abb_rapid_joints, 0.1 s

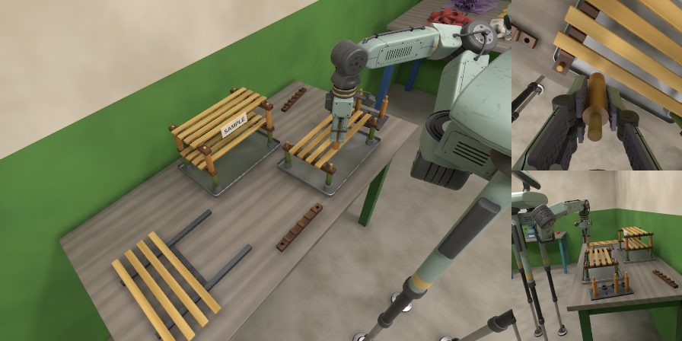R joints 70 111 -62 135 124 -94 32, 513 28 971, 0 -1 -100, 63 -77 1, 19. Torso joints 615. Base. Camera 99 607 1552, 58 -36 -73, -61 -78 -10
MoveAbsJ [69.8,110.7,-62.3,134.9,123.7,-93.8,31.8], vmax, fine, tool0;
g_MoveTo 19.5;
Set_torso [614.9];
Set_base [0.0,0.0,0.0];

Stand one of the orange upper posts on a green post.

MoveAbsJ [62.8,110.5,-61.2,135.7,124.7,-93.7,40.0], vmax, fine, tool0;
g_MoveTo 0.2;
Set_base [-0.2,-0.1,0.0];
